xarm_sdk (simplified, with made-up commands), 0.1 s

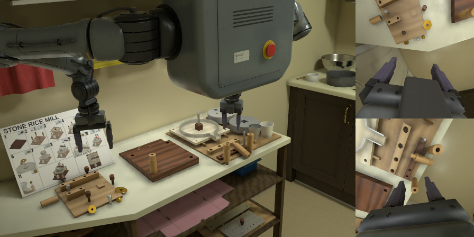R 359 -359 166, 0 0 -100, -81 -59 0, 52. L 385 265 271, 0 -1 -100, -48 -88 0, 94. Base. Camera -647 611 776, 77 -52 -37, -58 -81 -6
right.set_servo_cartesian([358.5, -359.4, 165.8, -179.7, 0.0, -53.8])
right.set_gripper_position(466)
left.set_servo_cartesian([385.0, 264.7, 271.1, 179.7, -0.2, -28.9])
left.set_gripper_position(850)
base.move(0.0, 0.0, 0.0)

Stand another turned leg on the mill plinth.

right.set_servo_cartesian([346.4, -408.9, 161.5, -179.7, 0.0, -57.0])
left.set_servo_cartesian([385.0, 264.8, 271.1, 179.8, -0.2, -28.9])
